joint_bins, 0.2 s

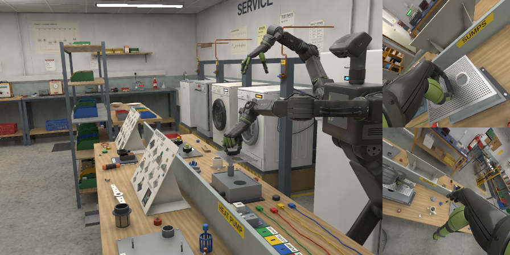R joints 6 131 31 102 -57 77 -150, 381 -311 535, 0 0 -100, 100 0 0, 96, tips 15 -12 123, 21 106 124, 4 106 125, -13 107 122, -28 104 102. L joints 93 3 -97 79 57 -84 91, 556 -56 193, -1 2 -100, -98 -20 0, 22, tips 15 -21 124, 15 -70 125, 6 -45 63, -10 -42 56, -22 -41 51. Torso joints 465. Base. Camera 851 1356 600, -8 -98 -20, -100 8 -3

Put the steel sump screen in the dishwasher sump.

128 127 128 128 128 128 128 255 128 128 128 128 128 128 128 128 128 128 128 128 128 128 128 128 127 128 127 128 128 128 18 128 128 128 128 128 128 128 128 128 128 128 128 128 128 128 128 128 128 128
